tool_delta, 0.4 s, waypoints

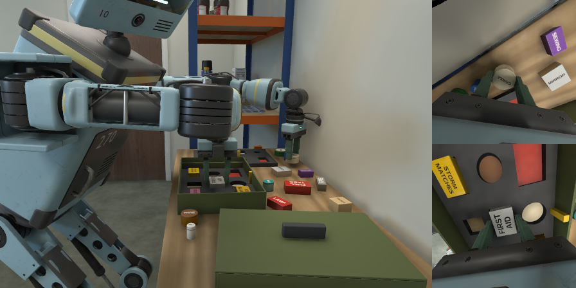R 5 309 844, 0 100 0, 100 0 9, 47. L 286 298 1084, 0 100 0, -64 0 -77, 46. Base. Camera 341, 0 23 97, 100 -1 0

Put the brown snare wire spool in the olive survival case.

R475490463500500500500 L496568454500500500498 B500500500
